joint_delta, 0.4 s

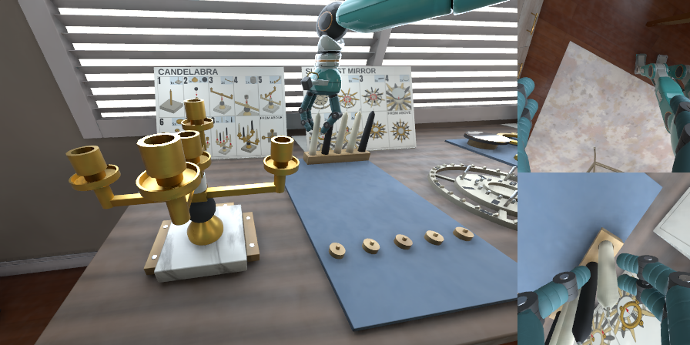R joints 71 74 -62 66 91 -83 -1, 533 -487 119, 0 0 -100, 99 16 0, 25, tips 0 -22 144, 12 20 146, -12 20 146. L joints 87 137 -54 120 -55 102 -77, 221 468 396, 0 0 -100, 0 -100 0, 126, tips 0 75 145, 12 -74 147, -12 -74 147. Torso joints 465. Base. Head -34 30. Camera 182 -50 278, 72 -48 -50, -56 -83 0

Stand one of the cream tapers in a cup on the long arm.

R495496500498497506500501t500501501i500499501m500499501 B500500500
